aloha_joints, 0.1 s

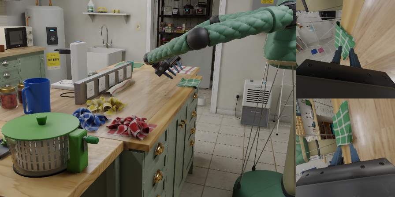R joints 84 33 -112 78 144 -80 -49, 755 -116 988, -65 48 -59, 67 -1 -74, 25. L joints 75 35 -98 78 134 -86 -44, 751 114 986, -66 -46 -59, 67 -1 -74, 24. Torso joints 857. Base. Camera 304 2047 1400, 29 -91 -28, -95 -31 2
[1.317, 0.606, -1.718, 1.358, 2.338, -1.503, -0.766, 0.21, 1.464, 0.579, -1.962, 1.358, 2.513, -1.402, -0.854, 0.23, 0.857, 0.000, 0.000, 0.000]

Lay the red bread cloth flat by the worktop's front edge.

[1.329, 0.620, -1.725, 1.391, 2.310, -1.484, -0.758, 0.21, 1.478, 0.595, -1.969, 1.393, 2.486, -1.379, -0.849, 0.23, 0.858, 0.000, 0.000, 0.000]
